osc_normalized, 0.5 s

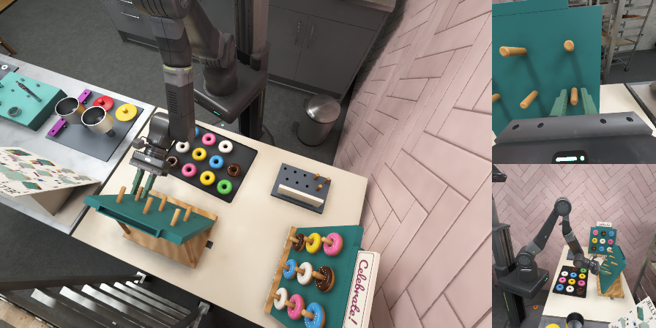R 623 147 181, 91 25 -34, 27 -96 0, 26. Base. Camera 597 552 888, -32 -26 -91, -60 80 -1

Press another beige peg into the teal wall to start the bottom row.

[-0.387, 0.028, 0.073, 0.022, 0.125, 0.068, 0.53, 0.000, 0.000, 0.000]
